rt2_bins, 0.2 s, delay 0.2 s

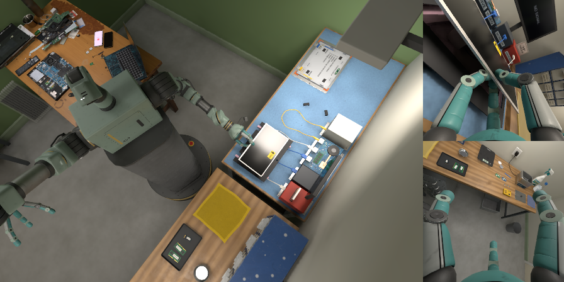R 203 -514 452, 78 4 -63, 11 -99 8, 142, tips 0 -82 147, 71 41 147, -71 41 147. L 359 458 55, 92 28 -26, 25 8 96, 0, tips 0 11 145, 4 -3 146, -5 -3 146. Base. Camera 656 150 1379, -32 10 -94, 57 81 -11

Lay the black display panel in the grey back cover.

0 128 128 128 128 128 128 0 128 128 128 128 128 128 128 128 128 127 128 136 133 115 128 201 128 128 128 128 128 128 128 128 128 128 128 128
